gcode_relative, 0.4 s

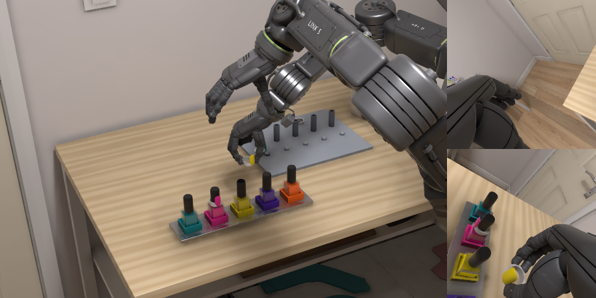R 540 -86 126, 0 -1 -100, 95 31 0, 21, tips 12 21 105, 20 55 105, 5 55 105, -9 35 48, -18 35 44. L 433 217 412, 0 0 -100, -93 -38 0, 81, tips 13 10 103, 18 -89 104, 3 -90 105, -11 -90 102, -24 -88 86. Base. Camera 34 1256 993, 33 -80 -51, -93 -36 -4

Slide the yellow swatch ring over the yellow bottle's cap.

T1 G91 G1 X2.0 Y31.8 Z-10.9 A0.1 B0.2 C-10.2 S6.6
T2 G91 G1 X0.0 Y0.7 Z-0.1
